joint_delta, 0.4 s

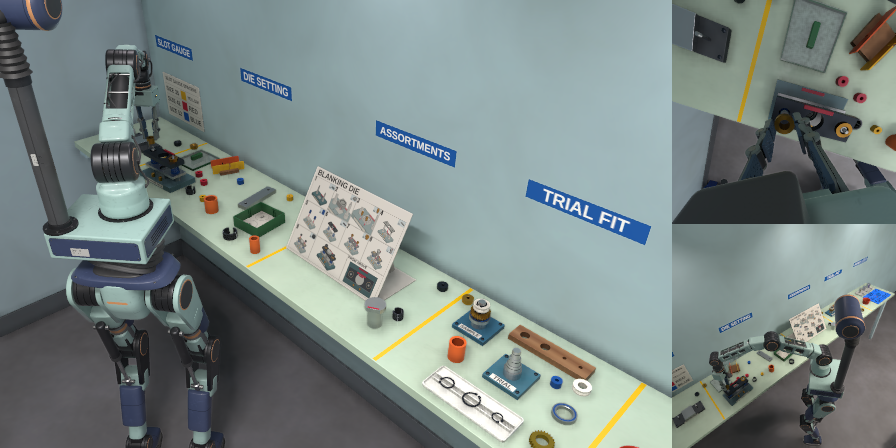R joints -14 57 4 53 -4 70 23, 667 186 173, 0 1 -100, -9 -100 -1, 32. Torso joints 420. Base. Camera -1336 -753 1089, 84 10 -53, 11 -99 0

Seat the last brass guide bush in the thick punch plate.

R500502500502500496500468
